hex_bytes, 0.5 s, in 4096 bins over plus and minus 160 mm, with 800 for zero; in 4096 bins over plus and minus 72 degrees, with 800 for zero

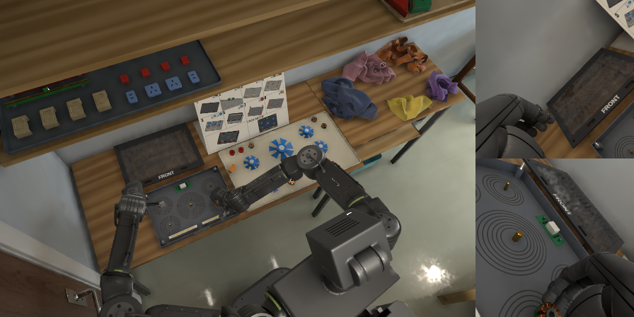R -25 1318 498, 1 100 0, -71 1 71, 19, tips 12 23 104, 20 54 105, 6 56 105, -8 36 47, -18 35 43. L -276 1078 414, 0 100 1, 34 0 -94, 81, tips 13 10 103, 18 -89 104, 3 -90 105, -11 -90 102, -24 -88 86. Base. Camera 1362, 4 88 47, 100 -4 0

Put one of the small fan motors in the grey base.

800800800800800800F268097E480D800800800800800800800800800800800800800800800800800800000800800800800800800800800800800800800800800800800800800
